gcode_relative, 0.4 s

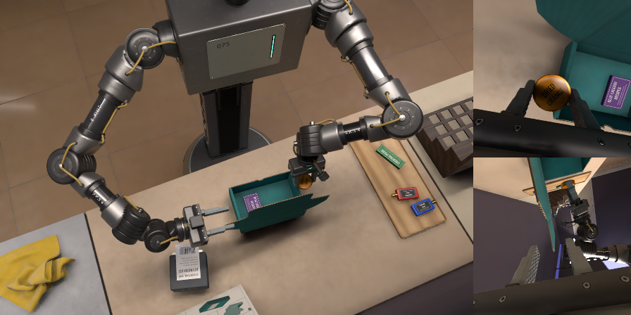R 504 -164 1113, 0 99 -17, -100 0 -1, 44. L 415 135 964, 24 0 -97, 0 -100 0, 56. Base. Camera 793 -231 2251, -38 12 -92, 29 96 1

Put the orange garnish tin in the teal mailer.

T2 G91 G1 X14.0 Y-79.4 Z-0.5 A0.0 B0.0 C0.0 S45.6
